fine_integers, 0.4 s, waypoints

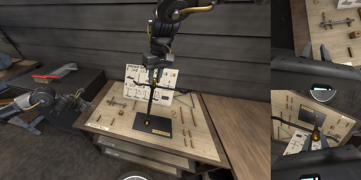R 465 -84 1161, 0 1 -100, -33 95 1, 26. L 554 315 879, 55 -25 -80, -55 -83 -12, 32. Base. Head 0 41. Camera 134 0 1395, 75 0 -66, 0 -100 0
46517,-8434,116093,-5201,30980,137,2642,55369,31479,87881,27702,-8962,9733,3169,0,0,0,-13,7193

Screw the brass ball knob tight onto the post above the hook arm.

46503,-8508,116073,-4266,31115,136,0,55369,31453,87884,27704,-8965,9732,3169,-1,0,-7,-11,7193
